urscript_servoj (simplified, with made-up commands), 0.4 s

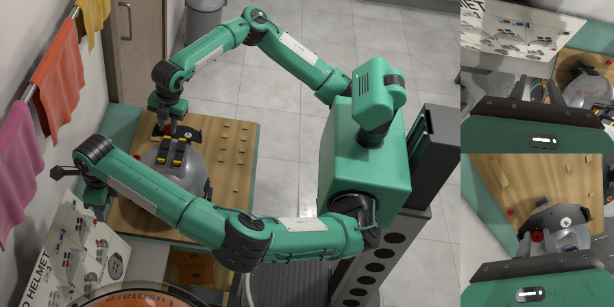R joints 113 19 -101 81 -68 90 -19, 629 -45 251, 0 1 -100, -98 18 0, 26. L joints 126 32 -124 65 -58 92 26, 704 317 312, 0 0 -100, 4 -100 0, 45. Torso joints 503. Base. Camera 388 966 1350, 3 -66 -75, -98 -15 10
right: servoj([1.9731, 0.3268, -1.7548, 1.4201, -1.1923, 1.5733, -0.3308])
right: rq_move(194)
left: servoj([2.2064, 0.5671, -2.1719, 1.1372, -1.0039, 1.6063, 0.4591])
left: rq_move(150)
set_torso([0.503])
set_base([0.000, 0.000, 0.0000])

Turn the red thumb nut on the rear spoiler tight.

right: servoj([2.0335, 0.3047, -1.8533, 1.4086, -1.1118, 1.5194, 0.4980])
right: rq_move(218)
left: servoj([2.2051, 0.5663, -2.1719, 1.1349, -1.0038, 1.6063, 0.4577])
set_base([0.000, 0.000, -0.0001])
